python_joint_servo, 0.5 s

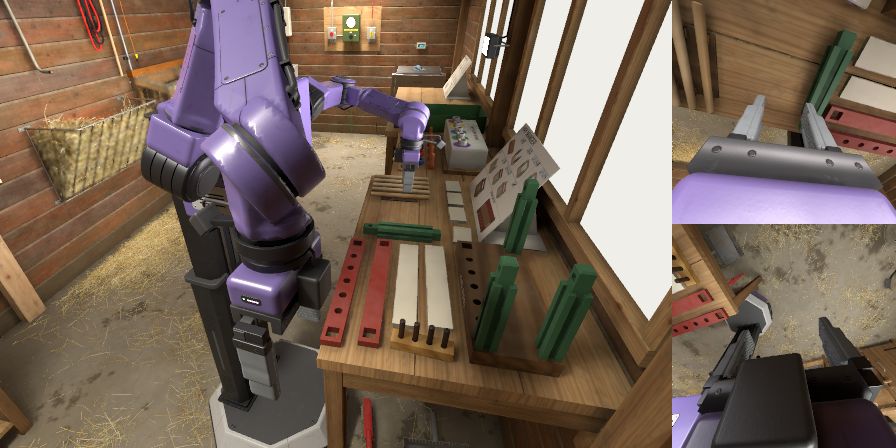R joints 158 -13 -48 115 48 -73 -39, 366 -459 328, 0 0 -100, 0 -100 0, 94. L joints 150 96 21 130 47 105 17, 365 356 147, 0 1 -100, 22 -98 -1, 52. Torso joints 836. Base. Camera 505 -679 638, -30 80 -53, 94 34 -2
right.servo_j([2.762, -0.225, -0.845, 2.014, 0.843, -1.271, -0.673])
right.gripper.move(0.094)
left.servo_j([2.623, 1.673, 0.366, 2.271, 0.815, 1.841, 0.302])
left.gripper.move(0.052)
torso.move(0.836)
base.move(0.000, 0.000, 0.000)

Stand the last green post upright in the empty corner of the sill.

right.servo_j([2.765, -0.227, -0.846, 2.014, 0.843, -1.275, -0.671])
left.servo_j([2.217, 1.139, 0.506, 2.269, 1.126, 1.234, 0.829])
torso.move(0.835)
